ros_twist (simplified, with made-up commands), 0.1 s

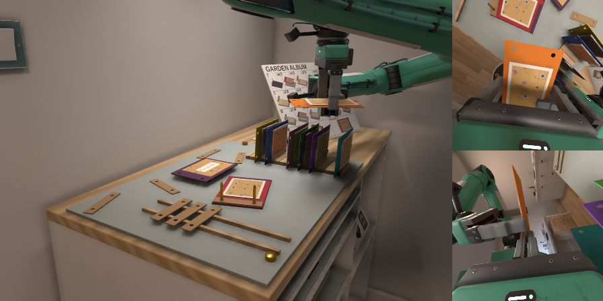R 401 98 205, -58 81 0, 0 0 -100, 4. L 409 151 211, 1 -2 -100, 58 -82 2, 104. Base. Camera 94 936 335, 59 -76 -29, -79 -61 0

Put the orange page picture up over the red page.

right_twist: {linear: {x: 0.001, y: 0.000, z: -0.003}, angular: {x: 0.00, y: 0.00, z: 0.00}}
right_gripper: {position: 0.022}
left_twist: {linear: {x: 0.000, y: 0.000, z: 0.000}, angular: {x: 0.00, y: 0.00, z: 0.00}}
left_gripper: {position: 0.098}
cmd_vel: {linear: {x: 0.000, y: 0.000}, angular: {z: 0.00}}
